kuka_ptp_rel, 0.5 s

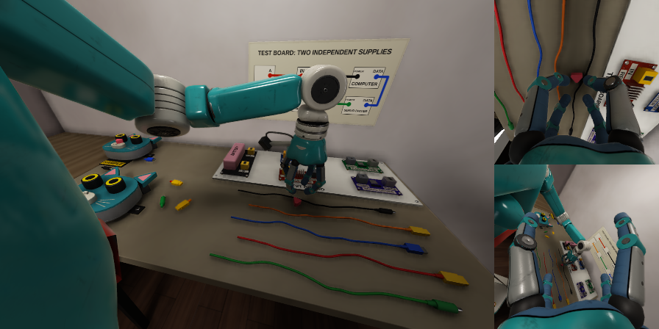R joints 36 57 -3 139 117 -53 83, 288 -111 453, 2 98 -18, 99 -4 -11, 126, tips 0 -73 123, 72 0 123, 0 72 123, -72 0 123. L joints 42 34 -43 97 54 -102 -41, 447 204 60, -1 1 -100, 4 100 1, 31, tips 0 23 123, 22 0 123, 0 -22 123, -23 0 123. Torso joints 543. Base. Head 46 31. Camera 139 64 310, 60 61 -52, 72 -70 0

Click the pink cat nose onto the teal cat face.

R: PTP_REL {A1 0.03, A2 0.01, A3 -0.02, A4 0.03, A5 -0.03, A6 0.03, A7 0.05}
L: PTP_REL {A1 -0.86, A2 -0.25, A3 -0.42, A4 -0.69, A5 -0.93, A6 1.58, A7 -0.51}
L: GRIP(31.8)
